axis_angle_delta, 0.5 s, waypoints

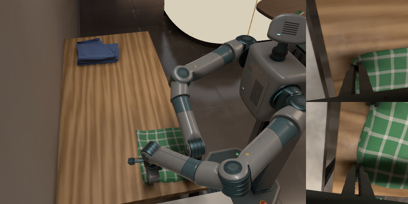R 492 226 814, 0 -9 -100, -1 -100 9, 8. L 670 211 813, 0 -9 -100, -1 -100 9, 9. Base. Camera 809 887 1972, -16 -71 -68, -98 21 0

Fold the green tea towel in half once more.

right position: 0.0 -0.5 -0.4; rotation: -0.83 0.25 0.50 0.9; gripper: 0.8
left position: 0.0 -0.4 -0.4; rotation: -0.96 0.29 0.00 0.6; gripper: 0.4
base: 0.0 0.0 0.0
